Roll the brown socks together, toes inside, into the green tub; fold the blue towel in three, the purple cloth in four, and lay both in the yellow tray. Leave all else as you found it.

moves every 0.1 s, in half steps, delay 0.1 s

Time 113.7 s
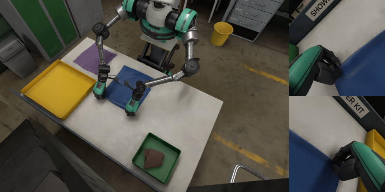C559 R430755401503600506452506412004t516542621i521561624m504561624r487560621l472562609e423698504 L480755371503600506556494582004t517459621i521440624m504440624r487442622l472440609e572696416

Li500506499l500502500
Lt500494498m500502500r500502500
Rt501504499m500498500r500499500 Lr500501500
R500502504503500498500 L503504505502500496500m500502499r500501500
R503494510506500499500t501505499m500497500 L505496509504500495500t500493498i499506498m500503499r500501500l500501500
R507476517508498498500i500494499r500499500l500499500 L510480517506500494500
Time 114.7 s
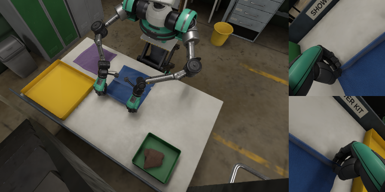C559 R433747407506599510453511412003t516542622i521560625m504560625r487557621l472559609e420695507 L483747376507599510556488582002t516459622i520441624m504442624r487445622l472443609e576693416

R541420573493500504500i500493498e466474548 L543420572493500504500i500507499l500501500
R546426577491500505500r500499500l500499500e469474549 L546426577491500505500i500508498m500503499e563472504
R548434581493500504500t501508497 L549434583493500504500r500501500e558472508
R549450583m500496498 L549450583t500492497i500508497l500501500e550476510
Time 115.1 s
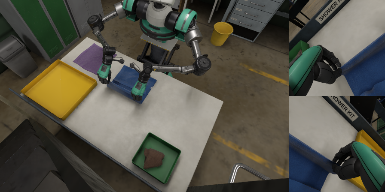C559 R441731421502600505453506412002t516542622i521560625m504559625r487556621l472558609e413691517 L492731390504600505556494583002t516459622i520441625m504442624r487445622l472443609e589689416

R546476582505500497500r500499500 L548476581503500498500m500503499
R545506580512500493500 L546504577511500491500r500501500
R542530575520500491500i499492498 L545530576518500487500
R540546572522500489500 L542546571520500486500
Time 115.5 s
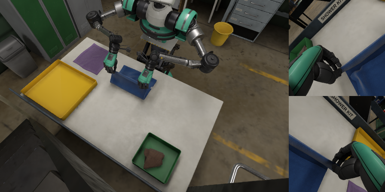C559 R451725438503600506453507412002t516542622i521560625m504559625r487555621l472557609e410689525 L501725407504600505556493583001t516459622i521442625m504443624r487446622l472444609e598686418

R537552566520500491500l500499500 L540550567518500487500
R537552562512500493500m501496499 L536550560512500493500t500491497
R531552556507500496500t501509497 L533552555507500496500l501501500
R529552553e499512526 L530552550
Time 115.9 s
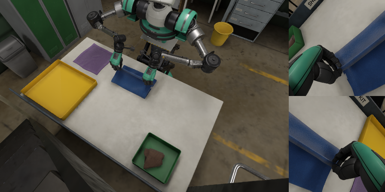C559 R459735452509598518454520414002t516542622i521559625m504558625r487555621l472556609e410693530 L510735421512598517555480581001t516459622i521442625m504443624r487447622l472444609e602688420

R527552549r500499500 L529552548
R524546541i500492497m500496498 L524546541m500503499e519508512
R519536533l500499500 L519536533e514504508
R509522520t500507498i500494498m500497499r500501501l500501500 L511522519t500494497i500506498m500502499r500499500l499498500
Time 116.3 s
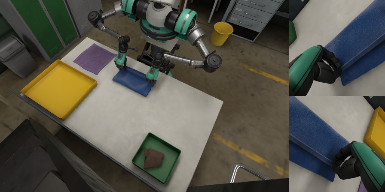C559 R465746462510598519454522414002t516542622i521559625m504558625r487554621l472556609e410696535 L515746431513598518555478581001t516459622i521442625m504443624r487447622l473445609e606691423

R502512508t500496500i500501499m500504500r500508501l499508501 Lt499504500i500498499m500495500r500491500l499493500
R498502497t499484502i500510500m500512500r500515500l500513501 L498500497t499515502i500489501m500487501r500483500l498485500
R496498493t499480502i500512500m500513500r501513499l500514500 L497498490t499519502i500486501m500485501r500486500l500482500
R496496493t499482501i500512500m500511500r501509499l499512499 L498498492t499517502i500488501r500490500
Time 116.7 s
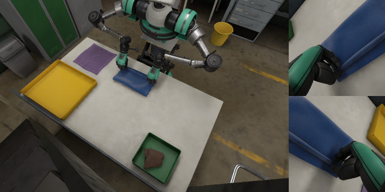C559 R466749464510598519454522414009t516538623i521561625m504562625r487561622l471563610e410697536 L517749433513598518555478581009t516463623i521439625m504438624r487439622l472439609e607692423

R497498495502500499500t500491500i500506500m500505500r500507500l501508499 L498498497502500499500t499509500r500494500
R505496504507500496500t500497500i500502500 L503496505507500496500m500499500
R511496519517500493500 L510494517515500491500
R516486528522500489500r500501500 L516486528520500486500
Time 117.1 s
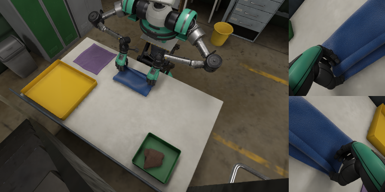C559 R465748463511597521454524415036t515521624i521573625m504573625r487572621l472575609e410697536 L517748433514597520554476580036t515479624i521428626m504427625r487428622l472426609e607691423

R517472529523500488500 L518474531521500485500
R510458517515500491500 L509460520514500489500
R497448499503498498500 L495448503503500498500
R484454481489496504500t500502500r500498500l500498500 L478454490490500506500t500498500i500502500r500502500l500502500
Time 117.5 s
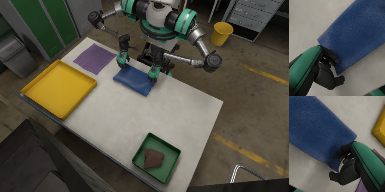C559 R469743469518592534456539419036t515521624i521573625m504573625r487573621l473575609e410696534 L520743438522592532551461577036t515479624i521427626m504428625r487427622l472425609e605690422

R475470470477494512500t500506499i500498500m500499500 L464470482479500515500t501493499i500504499m500502499
R471488463469494514500t500502500i500499500m500498500 L457488479472500519500t500499500i500501500m500501500
R468500461465494516500t500503500i500499500m500499500 L453498479468500521500t501494499i500503499m500502499
R468504461465494516500t500508499i500496500m500498500 L455504478467498522500t500502501i500500501m500501501
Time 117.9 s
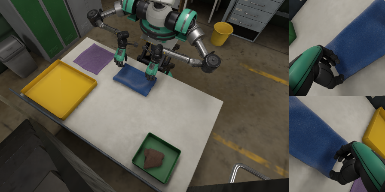C559 R464737463511597522457525413032t515525624i521571625m504572625r487571621l473573609e409693535 L513737435514597520554475580030t515475623i521430625m504429625r487429622l472427609e602690420

R470506464465494516500t500501500i500499500m499500500e497496530 L455506478468498521500t500497500i500502500m500501500
R475504470471494515500t500497500m500499500 L462504483473498518500t500492499i500505499m500502500
R482502478478496511500 L472502489480500514500t500502500i500499500m501500500e486506496
R488502488487498505500 L484500493489500509500m500499500
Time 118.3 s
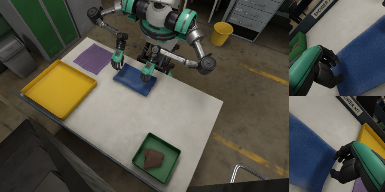C559 R458738455500600499460499408028t515527624i521570625m504571625r487571621l473573609e409692541 L504738429501600499555501584027t515473624i521432625m504430625r487429622l472427609e597693419

R495500496 L494500497496500505500m500499500
R500500500498500501500
hold
hold
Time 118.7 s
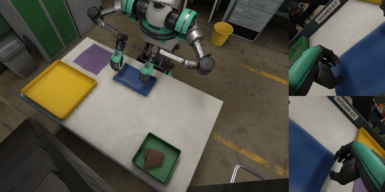C559 R456738453497600493461493408032t515523624i521570625m504570625r487571621l473573609e409693543 L501738428496600494555507583032t515477624i521430626m504429625r487429622l472427609e596693419

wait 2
B499497500
B497492500
B495485500
B492478500
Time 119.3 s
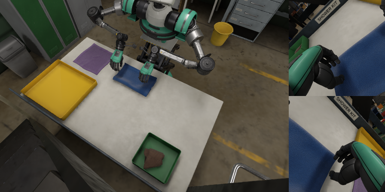C559 R456738454497600494461493408032t515523624i521570625m504570625r487571621l473573609e408693544 L501738429496600494555507583032t515477624i521430626m504429625r487429622l472427609e595693420

B490471500
B488466500
B487461500
B485457500
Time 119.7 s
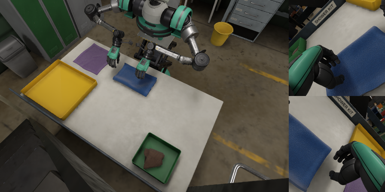C559 R448738463497600494461493408032t515523624i521570625m504570625r487571621l473573609e400693552 L493738438496600494555507583032t515477624i521430626m504430625r487429622l472427609e588693429

B483453500
B482450499
B481448499
B481446500
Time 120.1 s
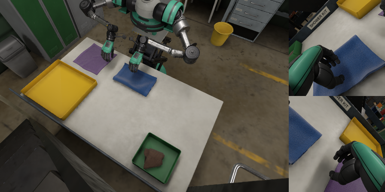C559 R435738479497600494461493408032t515523624i521570625m504570625r487571621l473573609e388693568 L481738454496600494555507583032t515477624i521430626m504429625r487429622l472427609e575693445

B481445500
B481444500
B481445499
B481447500
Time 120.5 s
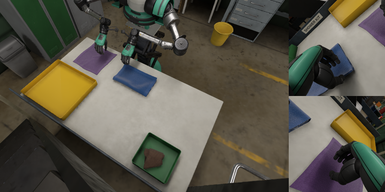C559 R420738497497600493460493408032t515523624i521570625m504570625r487571621l473573609e373693587 L466738472496600494555507583032t515477624i521430626m504429625r487429622l472427609e560693463

B482450500
B483453500
B485456499
B486461500
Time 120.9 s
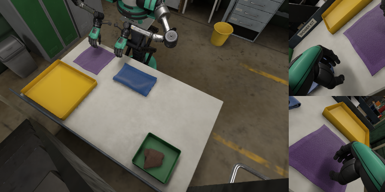C559 R406738515497600493460493408032t515523624i521570625m504570625r487571621l473573609e359693604 L451738490496600494555507583032t515477624i521430626m504430625r487429622l472427609e546693481

B488466500
B490471500
B492477499
B494484500
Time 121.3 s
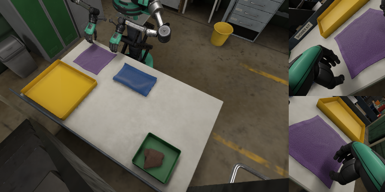C559 R396738527497600493460493409032t515523624i521570625m504570625r487571621l473573609e349693617 L442738502496600494555507583032t515477624i521430626m504430625r487429622l472427609e536693493

B497490500
hold
hold
hold
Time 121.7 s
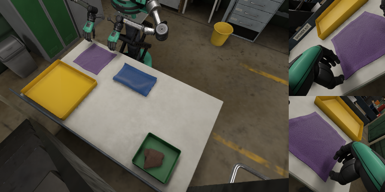C559 R393738531497600493460493409032t515523624i521570625m504570625r487571621l473573609e346693620 L438738506496600494555507583032t515477624i521430626m504430625r487429622l472427609e533693496

hold
hold
hold
hold
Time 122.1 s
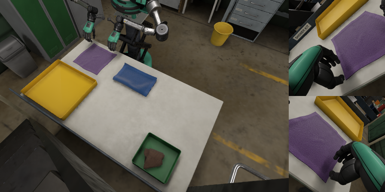C559 R393738531497600493460493409032t515523624i521570625m504570625r487571621l473573609e346693620 L439738506496600494555507583032t515477624i521430626m504430625r487429622l472427609e533693496

hold
R503508501500502500500 L499508498500502500500
R506534506500506500500 L498534497500506500500
R508560509498512501500 L494558494499510503500
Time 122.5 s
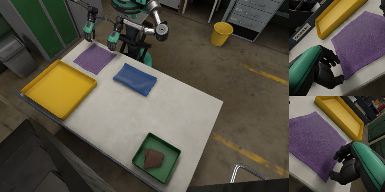C559 R393739531497600493459493409032t515523624i521570625m504570625r487571621l473573609e346693620 L438739506496600494556507583032t515477624i521430626m504430625r487429622l472427609e533694496

R511564510498514501500 L493562492499514503500
R510554508498512501500 L496554493499512503500
R506540506498508501500 L498540497498508501500
R501528502 L499528498
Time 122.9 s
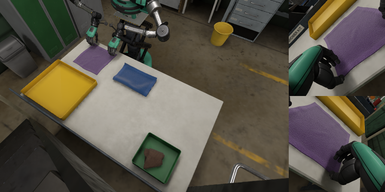C559 R395751532496600493452492413032t515523624i521570625m504570625r487571621l473573609e348699619 L437751504495600494563508578032t515477624i521430626m504430625r487429622l472427609e536697499

R500518500 L498518501
R500510500 L500510500
R500506500 L500506500
R500506500 L500506500
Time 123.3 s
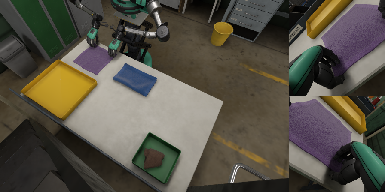C559 R395755532496600492451491413032t515523624i521570625m504570625r487571621l473573609e349702619 L437755504495600493563508577032t515477624i521430626m504430625r487429622l472427609e536699499

R500506500 L500506500
Rt500503500i500497500m500498500r500497500l500497500 L500506500t500497501i500503500m500503501r500503500l501503500
R498506497i500499500m500499500r500495500l500494500 L498506497t500496500i500503499m500501500r500506500l501506500
R497506495498500501500t501507499i500497500m500498500r500495500 L497506495498500501500t501490498i500506498m500502499
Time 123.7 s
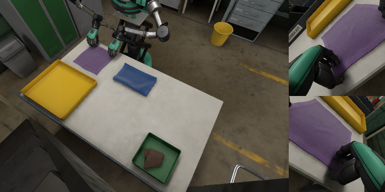C559 R395755533496600492451491413030t515524624i521569625m504569625r487570621l473572609e349702619 L437755504495600493563509577030t515476624i521431626m504431625r487430622l472429609e536699499

R494506494497500502500t502513497i500494498m500497499r500496500l500496500 L496508493498500504500t502483496i500509498m500504499r500505500l500505500
R494506494497500502500t502515496i499493498m500496499l500498500 L496506493496500505500
R494504494495500503500t501512497i499494498r500498500l500498500 L496502493
R497502495495500503500i500496500m500498500r500498500l500498500 L497502495495498503500t500495499i500504499m500502500r500503500l500503500
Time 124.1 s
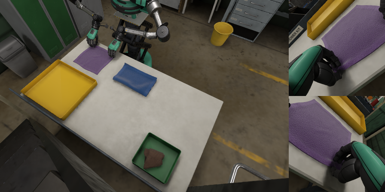C559 R395755531495599491451489413013t516536621i521563623m504565624r487565621l473567609e349702619 L436756503492599491563511577009t516462621i521439624m504435624r487436622l473434609e536699500

R498502497493500504500i500497500m500498500r500498500l500498500 L497504495495498503500t500496499i500504499m500502500r500503500
R497502495493500504500t500502500i500497500m500498500r500497500l500498500 L497504495493500504500m500502500r500503500l500503500
R497504495493500504500t500503500i500497500m500498500r500497500l500497500 L497504495494500506500t500496499i500503500m500502500r500502500l500502500
R497504495493500504500m500498500 L498504497494500506500i500503500r500502500l500502500
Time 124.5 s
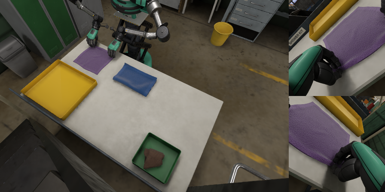C559 R394755530492599486452484414006t516540621i521560623m504563623r487562621l473564609e350703620 L435756502490599487563516576005t517460621i521441623m504438623r487439622l472438609e536700500

R499504498t500504500i500497500r500498500l500497500 L499504498t500495499
Rt500504499m500498500r500498500 L499504498498500501500i499504499m500501500r500502500l500502500
R499506498t500505499i500496499m500497500r500497500l500498500 L499506498t500494498m500502500
Rl500498500 Li500505499r500502500
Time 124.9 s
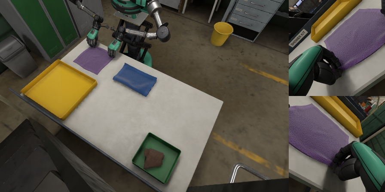C559 R394755530490598483452480415003t516541621i521559624m504561624r487559621l473561609e350703620 L435756502487598485562520576004t517460621i521442624m504439623r487442622l472440609e537701501

Rr500498500l500498500 Li500505499l500501500
Rt500505498i500495499m500498500r500498500l500498500 Lm500502500
Rm500497500 Lt500494498l500501500
Li500505499r500501500
R498506501t500506498l500499500 Lt500493498m500502500l500501500
Ri500495498r500499500 Li500506499
R497504499m500497499l500499500 L499504498m500503500r500501500l500501500
R496496498t500507498l500499500 L497496495t500492497l500501500
R492482491500500500500 L493482488i499507498m500503499r500502500l500502500
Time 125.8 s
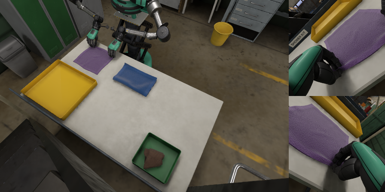C559 R394755530490598483452480415001t516542621i521558624m504559624r487556622l472558609e350703620 L435756502487598485562520576003t516460622i521443625m504441624r487444622l472442609e537701500

R484460477500500500500 L486460476t500491497
R474442464502500499500i499494499r500499500 L476442463501500497500
R462432448505500497500l500499500 L465432449504500495500m500501500
R453432437510500494500m500498500 L455434436509500492500t501491497r500501500
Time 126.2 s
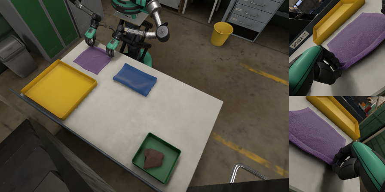C559 R390749526491598483452481414000t516543622i521558624m504557624r487555621l472557609e349701619 L432749497488598485562519576001t516460622i520443625m504443624r487446622l472444609e535698499

R447442427515500491500t501507498i500493498r500499500e494466450 L452444426512500488500i500508497l500501500e450466474
R445458423519500489500l500499500 L448460424515500486500t501490497m500501500e441468475
R445486423521500488500m500498499r500499500l500499500 L448488424519500484500
R447514429521500488500t501508497i499492497m500497499r500498500l500498500 L448514428520500483500m500502500
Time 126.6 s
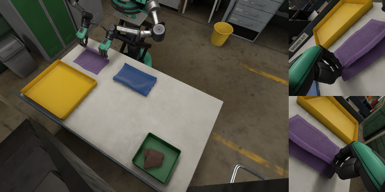C559 R380737512496600494451493413000t516543622i521557625m504556624r487554621l472556609e348694609 L423737483495600494563508577001t516459622i521443625m504444624r488447622l472445609e525692494

R450538435521500488500 L454538434519500484500i500509497r500501500
R455548440518500492500 L457548439516500488500l500501500
R462554448515500494500 L464554447513500490500t501490496
R467552457511500496500 L471550455509500492500i499509497
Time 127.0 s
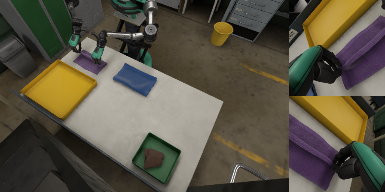C559 R371742498505600509452510413000t515543622i520557625m504555624r487552622l472554609e351695597 L413743470507599508563490577001t516459623i521443625m504445624r487447622l472445609e511692492

R473542467507502496500 L477542465506500494500t500489496r500501500
R481530479503502498500t501507498i500493498m500499500r500501500l500501500 L484530477502500496500t500490496r500500499
R490518492t500499500i500499499m500504500r500507501l499507501 L494516490t500499499i500501499m500495500r500494500l500494501
Rt500486502i501509500m500513501r500511500l499514501 L501506497498500501500t499512501i500491500m500488501r500489500l500487501
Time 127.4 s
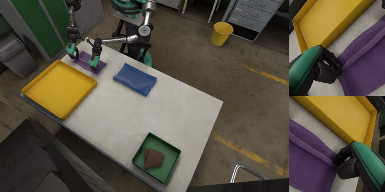C559 R365751491509598515452517414000t515543622i520557625m504555624r487552621l472554609e355697589 L408751462511598514562482576001t516459623i521443625m504445624r488448622l472446609e501695494

R502502503t499479502i500515500m500515501r500515500l500517500 L503502501t499519501i500485500m500485501r500485500l500483500
R502500503497500502500t499479502i500515501m500513501 L504500502498500504500t499519502i500485501m500487501l501489499
R502500503495500503500t500488501i500508501r500510500l501508499 Lt500511501i500492500r500489500l501493499
R498498501493500504500m500503500r500506500 L500500500493500504500m500497500l500495499
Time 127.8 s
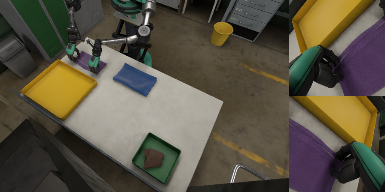C559 R365752491508599514451516414029t515525624i521570625m504569625r487566622l472571610e355698590 L408752462510599513562484576030t515475624i521430625m504430625r488434621l472430610e502695494

R494498494488500507500r500504500e493496511 L496500493487500510500l500496500e513498499
R487500487481500511500l500501500 L492500486483500515500
R483496480474500515500t500501500 L487496478476500519500
R481490476470498516500 L483490475476500521500
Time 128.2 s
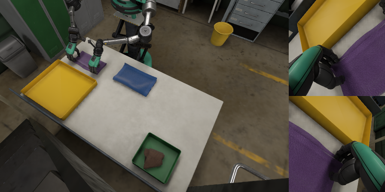C559 R363752490503600506451506413036t515521625i521572626m504572625r487572622l472574609e354698592 L407752460504600505563494577036t515479624i521428625m504427625r487427622l472425609e504695494

R482472478473496514500 L490470476477498520500
R487458487480490509500 L502452480483498515500
R495454496488476507500 L527446486
R502464508495462503500 L550450491498498501500
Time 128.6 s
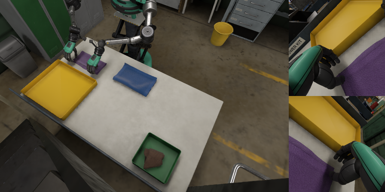C559 R360747485494599488454486412035t515522625i521572626m504572625r487573622l472575609e353698596 L405747455491599489562514577036t515479625i521428625m504427625r487427622l472425609e508696493

R506478515500450500500 L570462496503496498500e562474496
R508488518502444499500 L580468497505494497500
R509494520502442499500 L585474498506494494500
R511494519502440499500 L585474498506496494500
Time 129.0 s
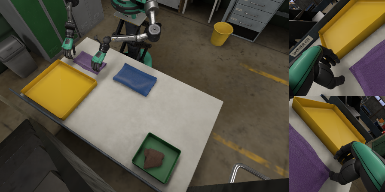C559 R361742487497599485485484402035t515522625i521572626m504572625r487573622l472575609e349694602 L418738454491599489560514579036t515479625i521428625m504427625r487427622l472425609e521691493

R509496520501440497500 L585474498506496494500
R510494517501440497500 L585474498507494496500
R508494518502440499500 L585474498507494496500
R511494519502440499500 L584474497508496493500
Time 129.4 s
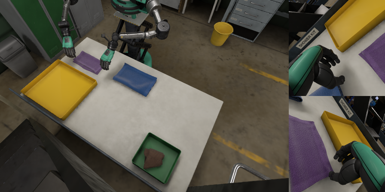C559 R363741491504599485526485405035t515522625i521572626m504572625r487573622l472575609e348693604 L435733454495600493558509581036t515479625i521428625m504427625r487427622l472425609e535687495

R511496519502440499500e509504476 L584474497508496493500
R513496518502440499500e511502468 L582474498507496496500
R510494517500444500500e512500465 L578474498505496497500
R509494515500450500500 L571478498504496495500
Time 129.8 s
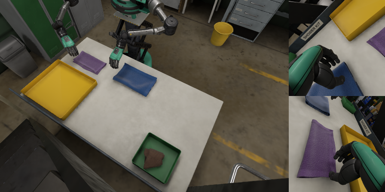C559 R365740495509599489563486423035t515522625i521572626m504572625r487573622l472575609e350693600 L452727453498600497555503583036t515479625i521428625m504427625r487427622l472425609e548682501

R507496512500462500500 L555482498504496495500
R504498507502474499500 L535488500
R502498503
hold
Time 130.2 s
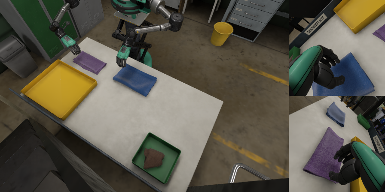C559 R367739497512599492582486444035t515522625i521572626m504572625r487573622l472575609e352694594 L464724453500600500553500585036t515479625i521428625m504427625r487427622l472425609e556679506

hold
L500500500
R498508501
R499534505501498502500
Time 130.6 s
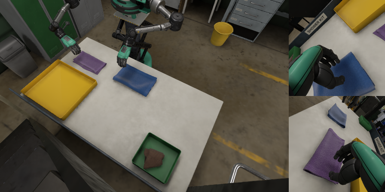C559 R367739497512599492582486445035t515522625i521572626m504572625r487573622l472575609e352694594 L465724453501600500553500585036t515479625i521428625m504427625r487427622l472425609e556679506

R498556508
R496560509498498501500
R498552508498498501500
R500540504
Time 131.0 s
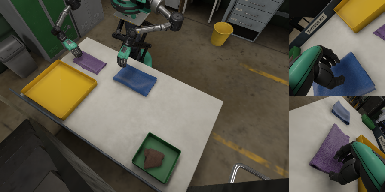C559 R366749499512599492583486446035t515522625i521572626m504572625r487573622l472575609e353697594 L465724453501600500553500585036t515479625i521428625m504427625r487427622l472425609e556679506

R501530502
R502518499
R500512500
R501512502
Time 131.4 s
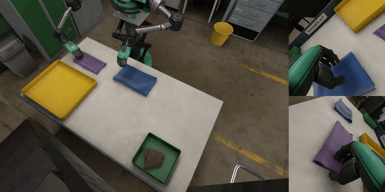C559 R367754499511599492583486446036t516521625i521572626m504572625r487573622l472575609e354700594 L465724453501600500553500585036t515479625i521428625m504427625r487427622l472425609e556679506

Ri500500499
R500510500
Rt500503500i500497500m500497500r500497500l500497500
R502508499498500497500t500505499i500496500m500499500r500494500l500494500
R506508499497500495500t500511498i500493499m500498499
